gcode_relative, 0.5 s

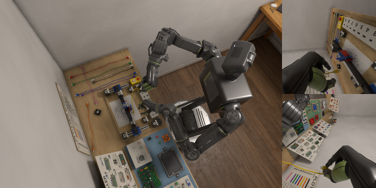R 550 28 525, 74 20 -64, -25 97 0, 2, tips 16 33 125, 16 56 127, 7 45 65, -10 42 58, -22 41 53. L 540 38 197, 69 18 -70, -25 97 0, 16, tips 15 -25 124, 15 -68 125, 6 -43 74, -10 -40 66, -22 -39 60. Base. Camera 645 416 1424, -9 -37 -92, -98 17 3

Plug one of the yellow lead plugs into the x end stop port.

T1 G91 G1 X0.0 Y0.0 Z0.0 A0.0 B0.0 C0.0 S0.3
T2 G91 G1 X0.0 Y0.0 Z0.0 A0.0 B0.0 C0.0 S16.1
